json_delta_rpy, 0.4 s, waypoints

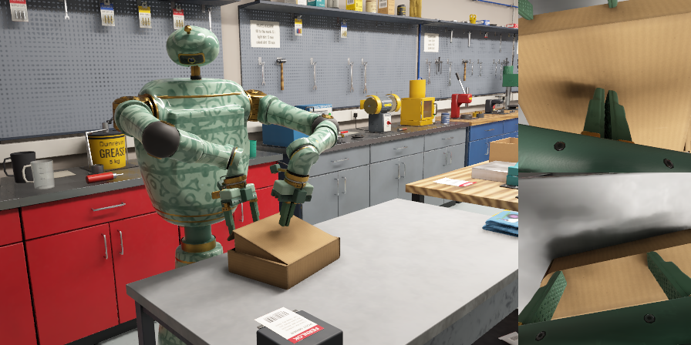R 325 -36 103, 21 3 -98, -18 98 0, 100. L 437 24 128, -25 -13 -96, 14 98 -17, 4. Base. Camera 1384 -855 525, -75 63 -19, 65 76 -4

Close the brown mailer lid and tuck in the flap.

{"right": {"position": {"x": -2.2, "y": 8.8, "z": 0.7}}, "left": {"position": {"x": 11.0, "y": 8.5, "z": 5.7}, "rotation": {"roll": -9.1, "pitch": -5.0, "yaw": -9.9}, "grip": 0.12}, "base": {"forward": 0.0, "left": -0.1, "turn_left": 0.0}}
